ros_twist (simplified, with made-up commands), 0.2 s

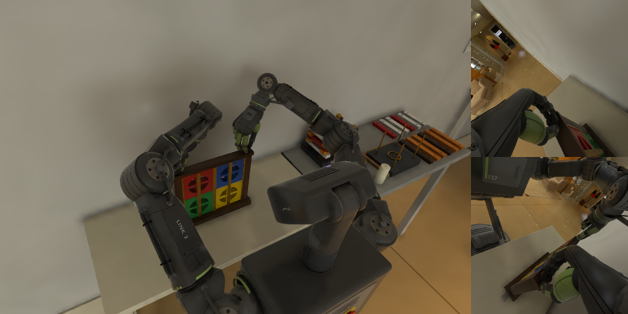R 520 -138 1043, 1 0 -100, -37 93 0, 18, tips 15 31 124, 24 64 125, 6 64 125, -10 40 63, -21 39 57. L 519 129 1044, 0 0 -100, -18 -98 0, 17, tips 16 -30 125, 24 -62 125, 6 -63 125, -10 -40 63, -21 -39 57. Base. Camera -190 346 1736, 64 -40 -66, -49 -87 5

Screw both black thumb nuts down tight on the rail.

right_twist: {linear: {x: 0.000, y: -0.001, z: 0.003}, angular: {x: -0.01, y: -0.01, z: -1.38}}
right_gripper: {position: 0.003}
right_thumb: {thumb_x: 0.000, thumb_y: 0.000, thumb_z: 0.000}
right_index: {index_x: 0.000, index_y: 0.000, index_z: 0.000}
right_middle: {middle_x: 0.000, middle_y: 0.000, middle_z: 0.000}
right_ring: {ring_x: 0.000, ring_y: 0.000, ring_z: -0.007}
right_little: {little_x: 0.000, little_y: 0.003, little_z: -0.006}
left_twist: {linear: {x: -0.002, y: 0.001, z: 0.002}, angular: {x: 0.00, y: 0.00, z: -1.34}}
left_gripper: {position: 0.002}
left_thumb: {thumb_x: 0.000, thumb_y: 0.000, thumb_z: 0.000}
left_index: {index_x: -0.002, index_y: 0.007, index_z: -0.001}
left_middle: {middle_x: 0.000, middle_y: 0.000, middle_z: 0.000}
left_ring: {ring_x: 0.000, ring_y: 0.000, ring_z: -0.009}
left_little: {little_x: 0.004, little_y: -0.005, little_z: -0.008}
cmd_vel: {linear: {x: 0.000, y: 0.000}, angular: {z: 0.00}}
